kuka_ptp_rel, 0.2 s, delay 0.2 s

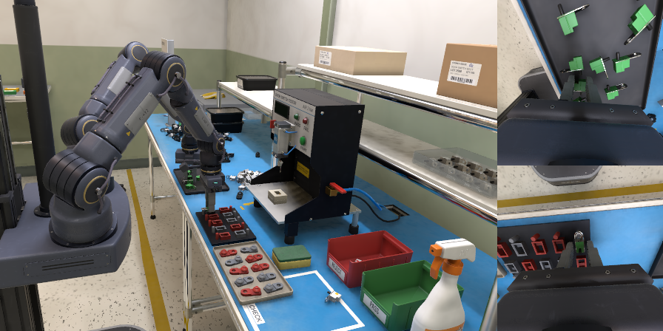R joints -42 60 -15 91 -6 41 38, 440 58 38, 0 0 -100, -2 100 0, 26. L joints 30 37 11 105 -44 39 -95, 432 353 20, 0 1 -100, 95 -31 0, 21. Torso joints 499. Base. Camera 139 -1120 622, 32 88 -34, 94 -33 5

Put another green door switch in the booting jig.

R: PTP_REL {A1 3.96, A2 -6.32, A3 4.43, A4 0.89, A5 3.12, A6 0.42, A7 -4.17}
L: PTP_REL {A1 1.63, A2 -2.02, A3 3.79, A4 -0.28, A5 5.86, A6 2.98, A7 -2.52}
L: GRIP(0.3)
